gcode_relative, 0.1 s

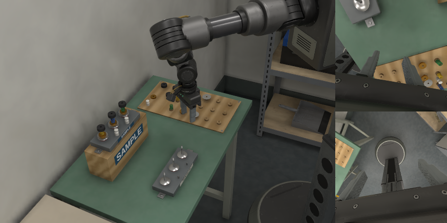R 307 -80 478, 0 0 -100, 0 -100 0, 110. L 207 530 109, 0 0 -100, 99 15 0, 50. Base. Camera -889 999 1125, 72 -26 -64, -37 -93 -5

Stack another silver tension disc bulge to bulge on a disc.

T2 G91 G1 X20.3 Y-13.4 Z-3.5 A-0.1 B0.0 C-0.2 S49.6
